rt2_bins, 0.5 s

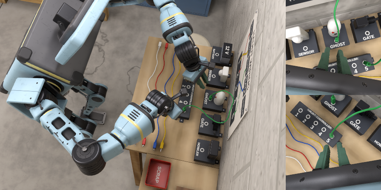R 589 -112 114, 35 34 -87, 79 -61 8, 19. L 677 27 116, 48 -11 -87, -42 -90 -12, 19. Base. Camera 599 -683 1412, -11 42 -90, 97 23 -2

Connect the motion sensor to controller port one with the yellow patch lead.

0 121 106 143 79 152 150 211 103 169 143 170 168 88 211 128 128 128
